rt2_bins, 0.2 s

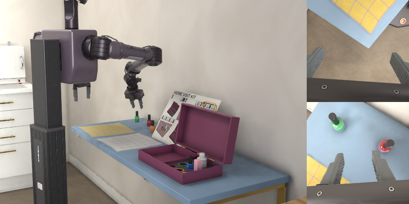R 546 34 128, 44 18 -88, 37 -93 0, 46. L 296 271 181, 0 0 -100, -96 -27 0, 110. Base. Camera -1158 -1817 607, 70 70 -18, 71 -71 0

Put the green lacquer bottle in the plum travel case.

0 149 161 125 128 125 146 149 128 128 128 128 128 128 0 128 128 128
